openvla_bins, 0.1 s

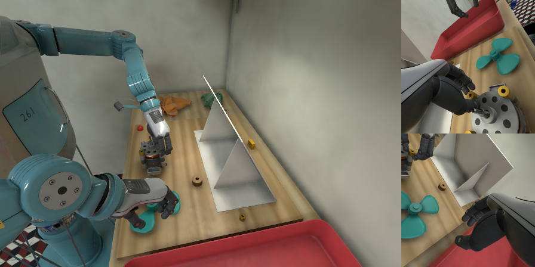R -101 174 403, 0 80 60, 82 -34 45, 32, tips 15 23 124, 24 70 125, 6 70 126. L -135 54 656, -1 80 60, -65 -46 60, 20, tips 16 -29 125, 24 -64 125, 7 -64 125. Base. Camera 547, 1 -80 -60

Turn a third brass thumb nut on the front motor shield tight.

128 128 128 128 128 128 84 128 128 128 128 128 128 128 128 128 128 128 128 128 100 107 53 128 128 128 128 128 128 128 128 128 128 128 128
